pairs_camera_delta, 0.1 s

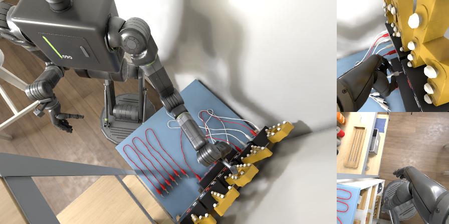R -467 60 838, 66 37 65, -70 62 36, 96, tips 15 -12 123, 21 106 124, 4 106 125, -13 107 122, -28 104 102. L 272 229 822, 18 63 76, -68 63 -36, 1, tips 17 -35 107, 19 -55 109, 6 -45 63, -10 -43 55, -22 -42 51. Base. Camera 940, 3 -35 -94

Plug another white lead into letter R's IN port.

R: thumb thumb_x=+0 thumb_y=+0 thumb_z=+0 index index_x=+0 index_y=+0 index_z=+0 middle middle_x=+0 middle_y=+0 middle_z=+0 ring ring_x=+0 ring_y=+0 ring_z=+0 little little_x=+0 little_y=+0 little_z=+0 | L: position x=+4 y=+3 z=-2 rotation rx=+0.0 ry=-0.3 rz=-0.3 grip=-1 thumb thumb_x=+1 thumb_y=-6 thumb_z=-3 index index_x=+1 index_y=+6 index_z=-3 ring ring_x=+0 ring_y=+0 ring_z=+1 little little_x=+0 little_y=+0 little_z=+0 | base forward=+0 left=+0 turn_left=+0.0
